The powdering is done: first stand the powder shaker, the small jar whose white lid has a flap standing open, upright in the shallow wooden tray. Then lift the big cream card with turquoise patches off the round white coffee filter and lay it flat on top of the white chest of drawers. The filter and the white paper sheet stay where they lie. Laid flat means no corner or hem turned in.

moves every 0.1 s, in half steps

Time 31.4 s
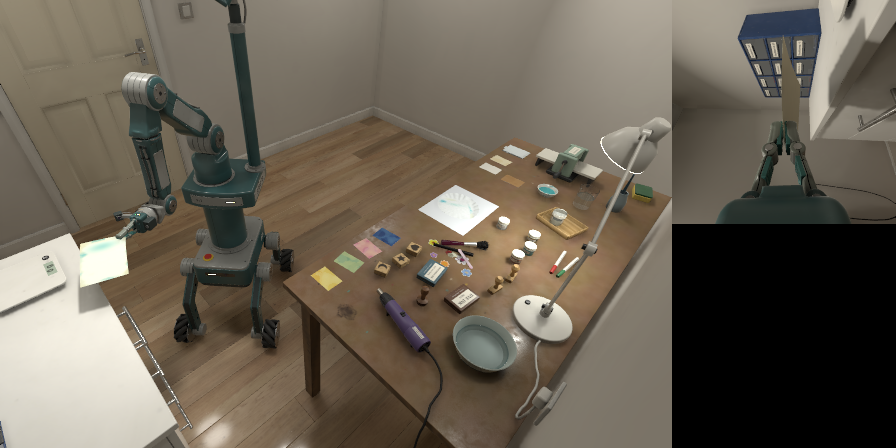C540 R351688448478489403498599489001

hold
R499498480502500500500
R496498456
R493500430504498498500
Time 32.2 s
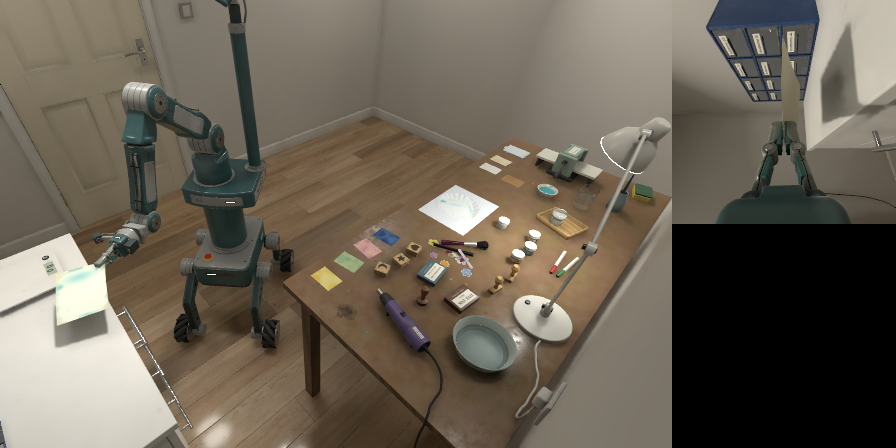C540 R348689419480497402500600497001

R490502396510498498500
R491508414508498498500
R494516434508498498500
R496524454516498497500
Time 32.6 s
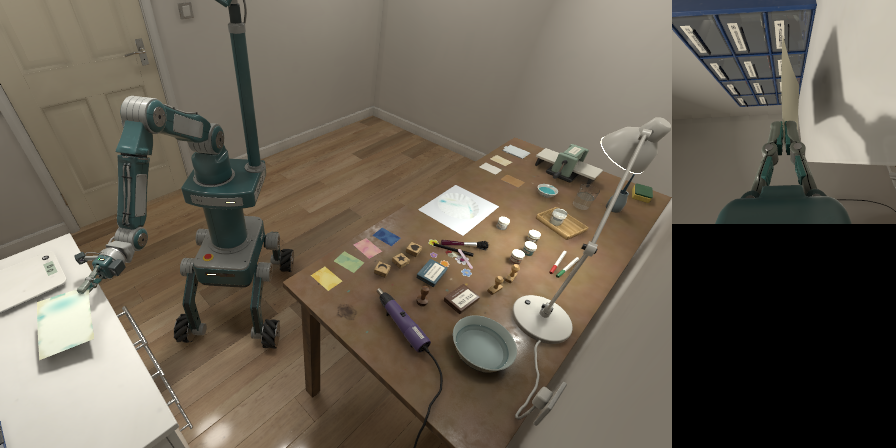C540 R347693401481505402501600505001

R497532470526500495500
R497538484528500493500
R498540490526500493500
R496536494524500495500
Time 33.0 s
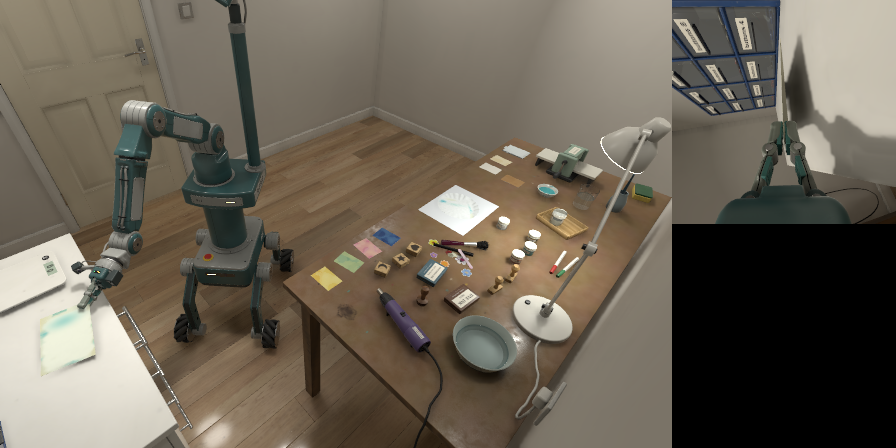C540 R346702397482525405505597524001

R498532494522500497500
R498518498514500499500
R500504502
hold
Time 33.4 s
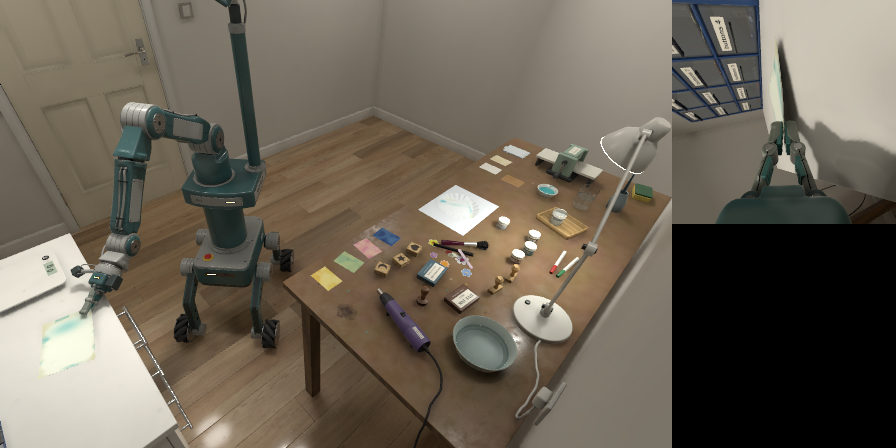C540 R346706396482533407506594532001

hold
R498488498506500498514
R498482492516500497524
R497478484532500493500
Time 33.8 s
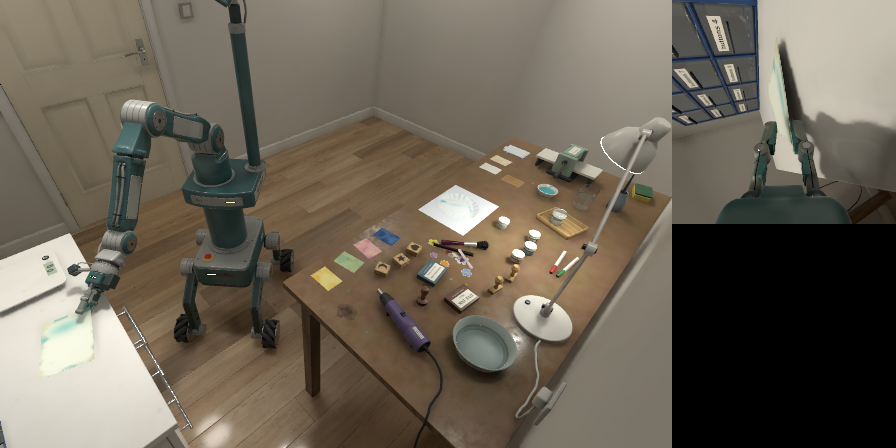C540 R346704395483541411508591540023

R495480478544500490530
R493482472550500490500
R493490470552500490530
R493498472552500490500
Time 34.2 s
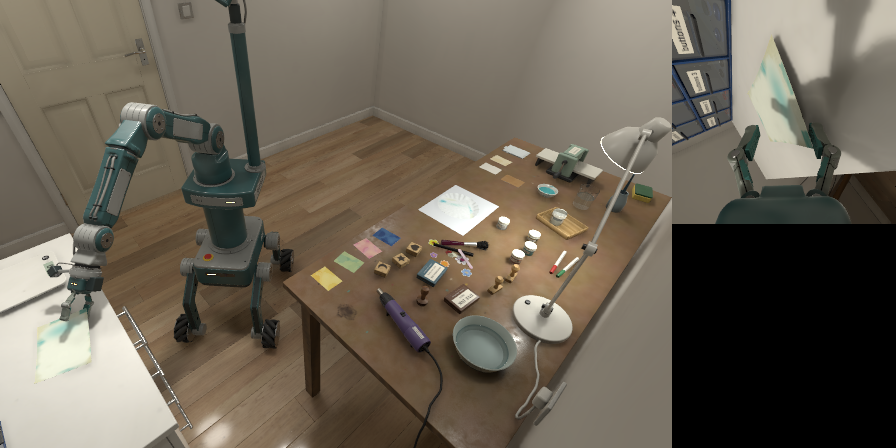C540 R345701388487572432514569571060

R495506476552500490515
R497510486546500490500
R498510494540500491500
R500508504534500493500
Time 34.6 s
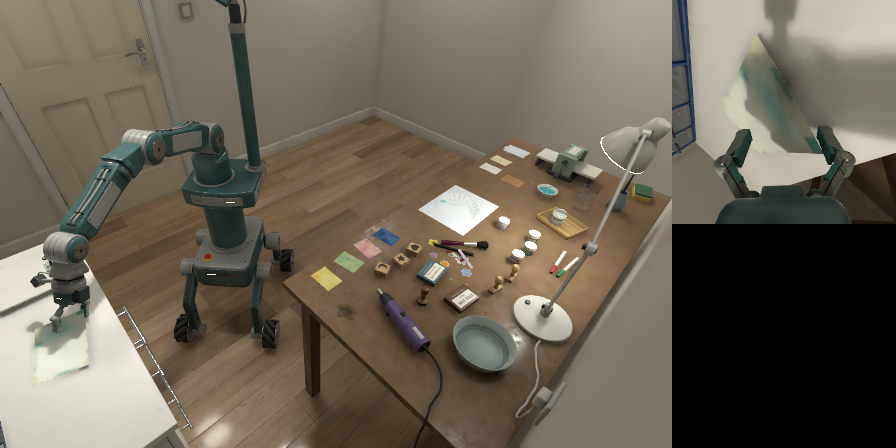C540 R344704384492591460517541590068

R501506516526500495500
R505500526518500497500
R507498536
R507496534
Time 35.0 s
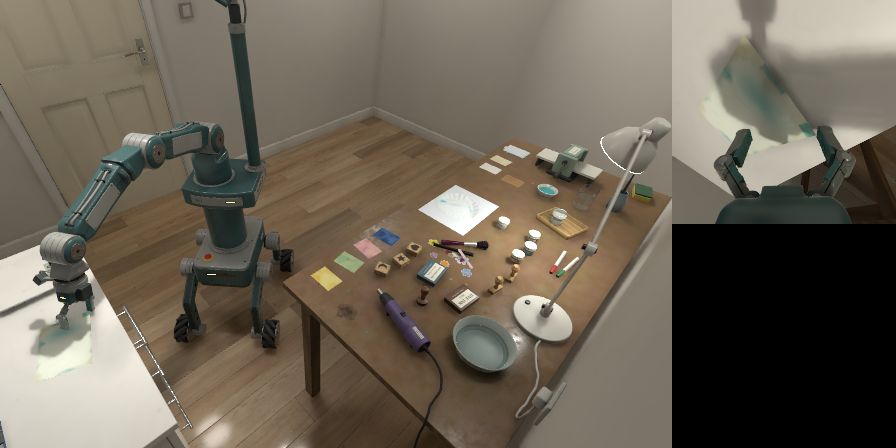C540 R345705390494595470518531593068

R503494520
hold
hold
R503476520
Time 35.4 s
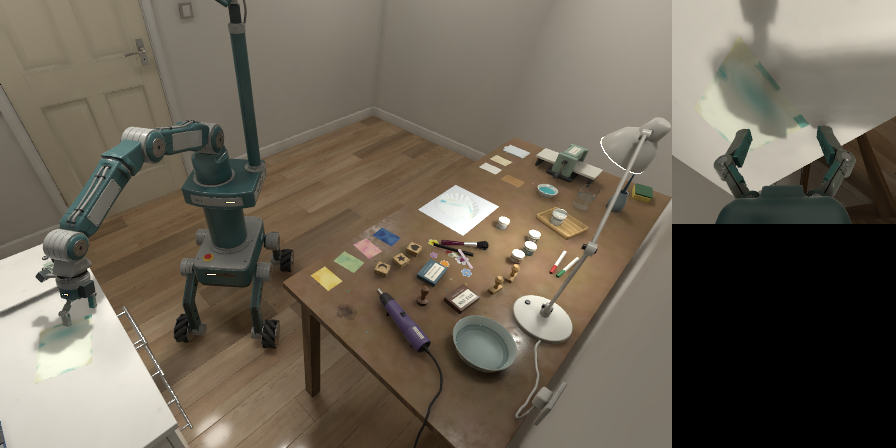C540 R345704392494595470518531593068

R507452538
R510430554
R512426562
R510432556
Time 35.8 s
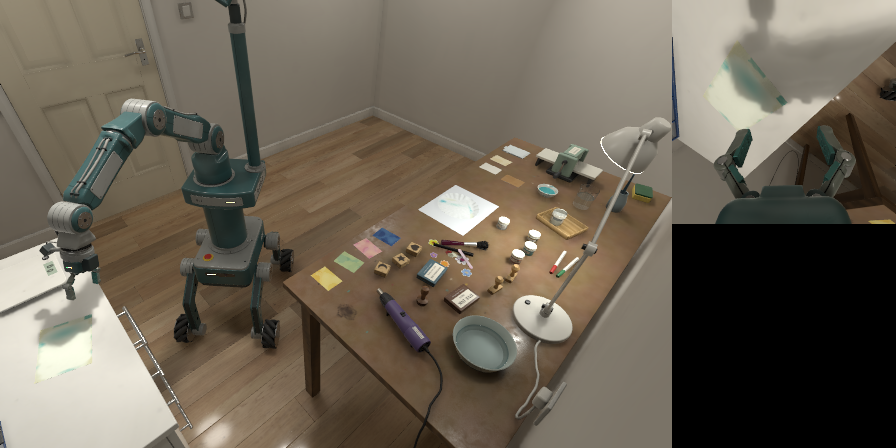C540 R348690404494595469518531593068

R506450542
R503474524
hold
hold
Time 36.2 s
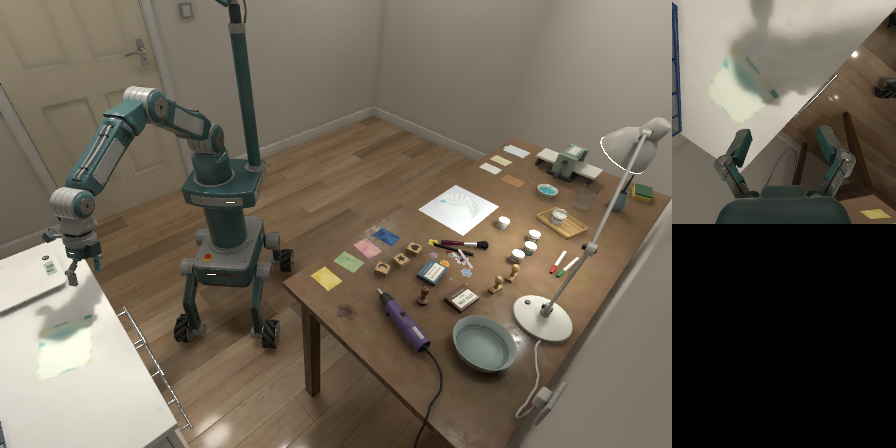C540 R348686408494595470518531593068

hold
R500496502
hold
hold
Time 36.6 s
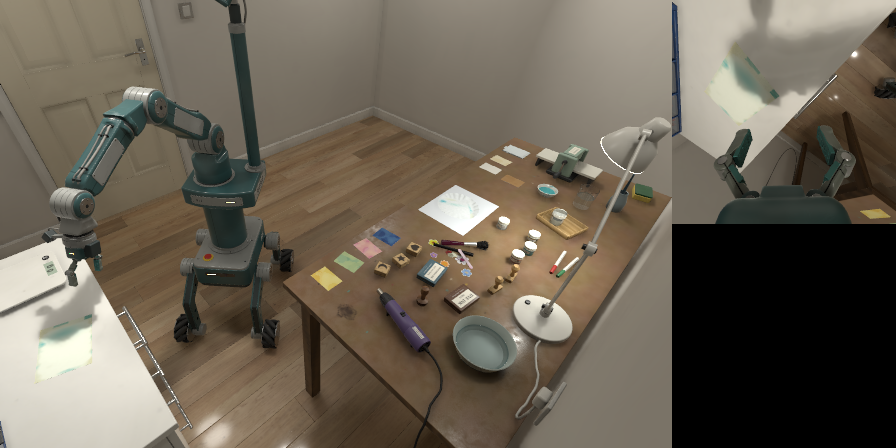C540 R348686408494595470518531593068

hold
hold
hold
hold
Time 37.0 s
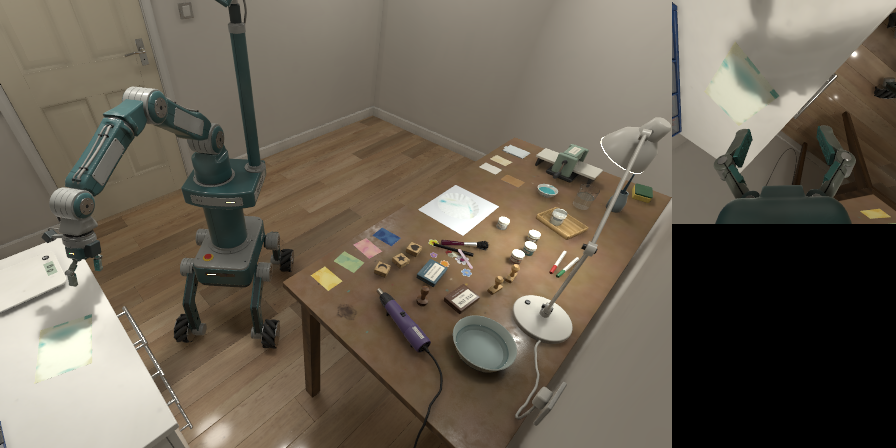C540 R348686408494595470518531593068

done
